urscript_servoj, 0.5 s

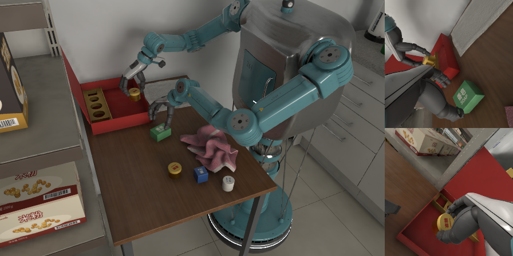R joints 32 45 -25 111 34 -79 33, 517 -301 132, 0 0 -100, 100 -1 0, 41, tips 15 17 124, 21 73 125, 4 74 126. L joints 61 0 -82 84 29 -59 9, 461 -140 71, 33 11 -94, -31 95 0, 68, tips 15 -5 124, 21 -88 125, 4 -89 125. Torso joints 318. Base. Camera 755 778 827, -34 -70 -63, -91 40 4
servoj([0.5581, 0.7922, -0.4344, 1.9424, 0.5862, -1.3814, 0.5797]) # right
rq_move(145) # right
set_thumb([0.015, 0.017, 0.124]) # right
set_index([0.021, 0.073, 0.125]) # right
set_middle([0.004, 0.074, 0.126]) # right
servoj([1.0661, 0.0063, -1.4386, 1.4675, 0.4999, -1.0228, 0.1503]) # left
rq_move(74) # left
set_thumb([0.015, -0.005, 0.124]) # left
set_index([0.021, -0.088, 0.125]) # left
set_middle([0.004, -0.089, 0.125]) # left
set_torso([0.318])
set_base([0.000, 0.000, 0.0000])

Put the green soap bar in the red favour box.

rq_move(184) # right
set_thumb([0.015, 0.031, 0.122]) # right
set_index([0.021, 0.065, 0.124]) # right
set_middle([0.004, 0.069, 0.124]) # right
servoj([1.0100, -0.0052, -1.4615, 1.3935, 0.4531, -0.9541, 0.1533]) # left
rq_move(92) # left
set_thumb([0.014, -0.008, 0.124]) # left
set_index([0.021, -0.085, 0.125]) # left
set_middle([0.004, -0.086, 0.125]) # left
